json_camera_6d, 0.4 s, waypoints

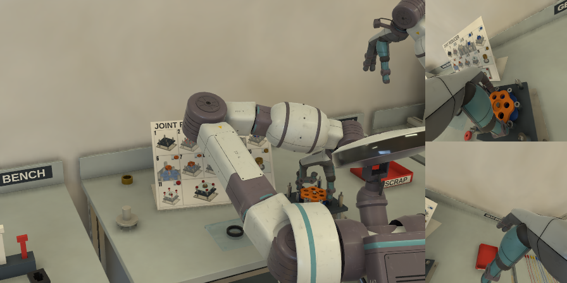R 540 -228 1834, -2 92 40, -14 -40 91, 119, tips 21 -13 152, 30 130 154, 6 130 155. L 330 159 1827, -2 92 38, 78 25 -58, 62, tips 21 0 153, 21 -110 154, 9 -55 83. Base. Camera 959, 2 -92 -39
{"right": {"position": [0.540, -0.228, 1.834], "rotation": [-0.990, 0.038, -0.138, -0.142, -0.396, 0.907], "gripper": 0.119, "thumb": [0.021, -0.013, 0.152], "index": [0.030, 0.130, 0.154], "middle": [0.006, 0.130, 0.155]}, "left": {"position": [0.330, 0.159, 1.827], "rotation": [0.631, -0.288, 0.720, 0.776, 0.255, -0.578], "gripper": 0.062, "thumb": [0.021, 0.000, 0.153], "index": [0.021, -0.110, 0.154], "middle": [0.009, -0.055, 0.083]}, "base": [0.000, 0.000, 0.000]}

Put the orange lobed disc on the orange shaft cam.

{"right": {"position": [0.540, -0.228, 1.834], "rotation": [-0.990, 0.038, -0.138, -0.142, -0.395, 0.908], "gripper": 0.119, "thumb": [0.021, -0.013, 0.152], "index": [0.030, 0.130, 0.154], "middle": [0.006, 0.130, 0.155]}, "left": {"position": [0.329, 0.161, 1.827], "rotation": [0.622, -0.291, 0.727, 0.783, 0.251, -0.569], "gripper": 0.064, "thumb": [0.021, 0.001, 0.153], "index": [0.021, -0.111, 0.154], "middle": [0.009, -0.055, 0.083]}, "base": [0.000, 0.000, 0.000]}
